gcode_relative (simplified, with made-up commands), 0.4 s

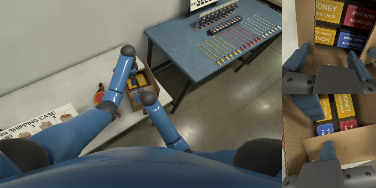R 489 12 931, 55 20 -81, 35 -94 0, 0. L 598 65 956, 1 0 -100, -94 -35 -1, 94. Base. Head 0 61. Camera 95 0 1654, 48 0 -88, 0 -100 0

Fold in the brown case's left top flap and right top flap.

T1 G91 G1 X-2.1 Y-0.3 Z-20.0
T2 G91 G1 X-16.6 Y-5.4 Z-21.5 A0.0 B0.0 C0.0 S93.7
